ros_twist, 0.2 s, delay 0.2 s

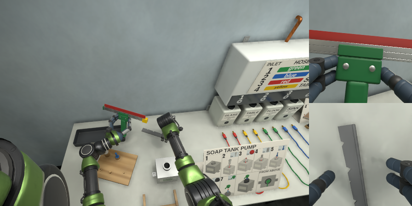R 609 63 864, -2 2 -100, -99 15 2, 71, tips 0 -45 146, 12 44 147, -12 44 147. L 549 307 1025, 99 -8 8, -8 -100 0, 53, tips 0 33 144, 12 -37 146, -12 -37 147. Base. Camera 111 21 1689, 66 16 -73, 24 -97 0

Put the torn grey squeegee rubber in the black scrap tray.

right_twist: {linear: {x: 0.000, y: 0.000, z: 0.000}, angular: {x: 0.00, y: 0.00, z: 0.00}}
right_gripper: {position: 0.072}
right_thumb: {thumb_x: 0.000, thumb_y: 0.000, thumb_z: 0.000}
right_index: {index_x: 0.000, index_y: 0.000, index_z: 0.000}
right_middle: {middle_x: 0.000, middle_y: 0.000, middle_z: 0.000}
left_twist: {linear: {x: 0.000, y: 0.000, z: 0.000}, angular: {x: 0.00, y: 0.00, z: 0.00}}
left_gripper: {position: 0.038}
left_thumb: {thumb_x: 0.000, thumb_y: 0.000, thumb_z: 0.000}
left_index: {index_x: 0.000, index_y: 0.000, index_z: 0.000}
left_middle: {middle_x: 0.000, middle_y: 0.000, middle_z: 0.000}
cmd_vel: {linear: {x: 0.000, y: 0.000}, angular: {z: 0.00}}
